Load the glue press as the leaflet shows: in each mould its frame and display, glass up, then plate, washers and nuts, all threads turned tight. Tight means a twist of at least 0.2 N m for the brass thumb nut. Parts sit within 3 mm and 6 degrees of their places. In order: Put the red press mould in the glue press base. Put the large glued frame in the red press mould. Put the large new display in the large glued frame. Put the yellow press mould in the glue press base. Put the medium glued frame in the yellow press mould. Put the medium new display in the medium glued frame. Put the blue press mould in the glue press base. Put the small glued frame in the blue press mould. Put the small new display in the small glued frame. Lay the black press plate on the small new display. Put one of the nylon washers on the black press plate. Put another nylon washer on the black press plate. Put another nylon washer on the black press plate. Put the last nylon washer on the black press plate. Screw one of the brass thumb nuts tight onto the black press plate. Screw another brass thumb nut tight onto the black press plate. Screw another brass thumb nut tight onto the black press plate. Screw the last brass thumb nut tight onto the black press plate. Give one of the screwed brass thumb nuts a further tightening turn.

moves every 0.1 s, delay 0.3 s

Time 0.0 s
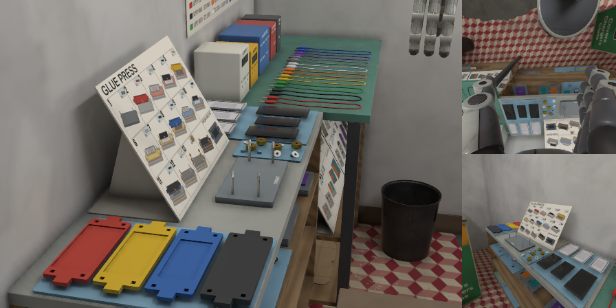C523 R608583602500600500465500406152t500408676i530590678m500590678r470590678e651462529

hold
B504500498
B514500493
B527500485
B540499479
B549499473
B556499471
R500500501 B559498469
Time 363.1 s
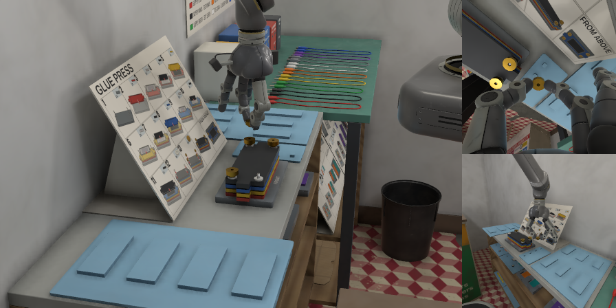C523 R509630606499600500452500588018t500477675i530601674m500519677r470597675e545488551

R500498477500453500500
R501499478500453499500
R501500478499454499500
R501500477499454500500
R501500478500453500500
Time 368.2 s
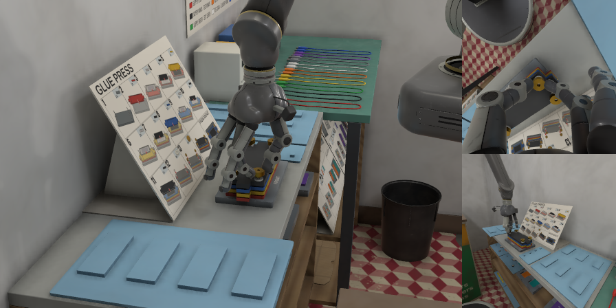C523 R511634546500600500410500457018t500478675i530595676m500519678r470595676e557478534

R501501499500554500500t500511496m500481493
R501501499500554500500
R501501499500554500500e498509473
R501501499500554499500
R501501498500554499500
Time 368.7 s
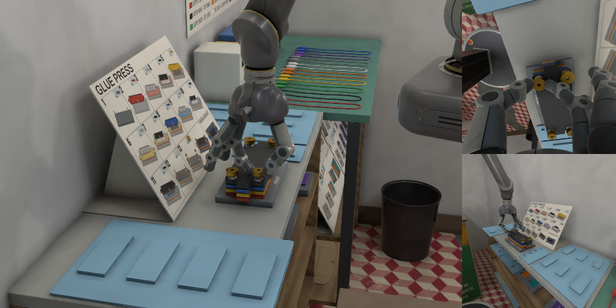C523 R511634546500600500418500557018t500478675i530595676m500520678r470595676e556480522

R501501499500554500500
R501501499500554500500m500482493
R501501498500554500500
R501501499500554500500e500518469
R501501499500553500500
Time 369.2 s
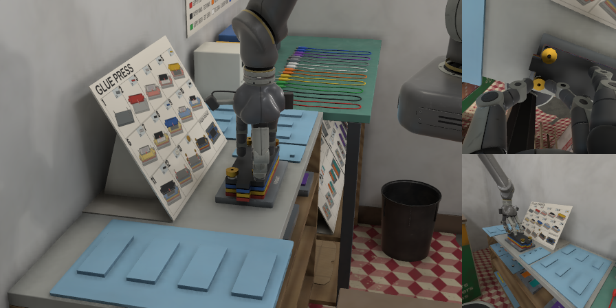C523 R511634546500600500508500600018t500478675i530595676m500520678r470595676e556486507

R501501499500553500500
R501501499500554500500m500481493
R501501499500554500500
R501501499500554500500
R501501499500554500500
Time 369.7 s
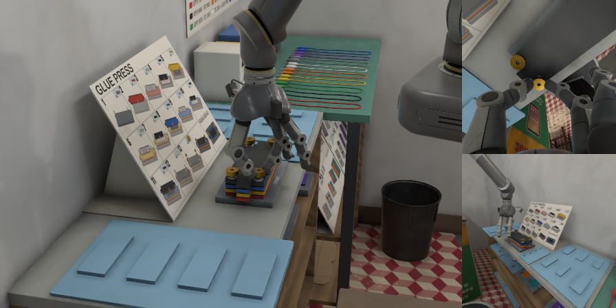C523 R511634546500600500590500544018t500478675i530595676m500519678r470595676e555495492

R501501499500554500500
R501501499500554500500
R501501499500552500500
R501501499500543500500
R501501499500532500500
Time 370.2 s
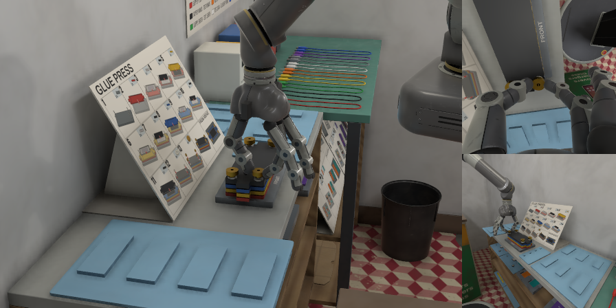C523 R511634546500600500583500444018t500477675i530595676m500519678r470595676e556508478

R501501499499518500500
hold
hold
R501500499t500512496m500485495
R501500499500498500500t500505498m500493498
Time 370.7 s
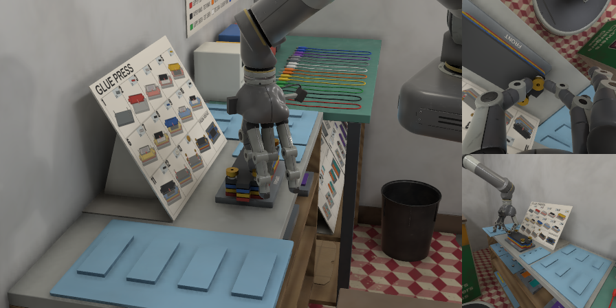C523 R511635546500600500536500407018t500477675i530595676m500518678r470595676e556518471

R501500500500487500500t500499500m500501500e500497501
R501501499500474500500t500498500m500502500
R501501500500461500500t500497500m500503500
R500500500500451500500t500497500m500503500
R500500500500447500500i500502499m500503500r500502499
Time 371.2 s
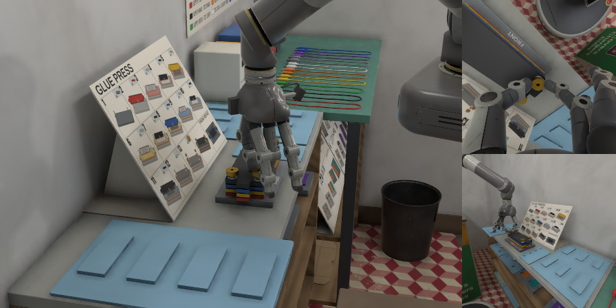C523 R512634546500600500550500413021t500475676i530595676m500520678r470595676e556518471

R500500499500446500500
R500499500500447500500t500501500i500514492m500502500r500513493
R500499500500447500500t500501500i500517490m500502500r500520489
R500500501500447500500i500521486r500517490
R500500501500447500500i500515489r500516489
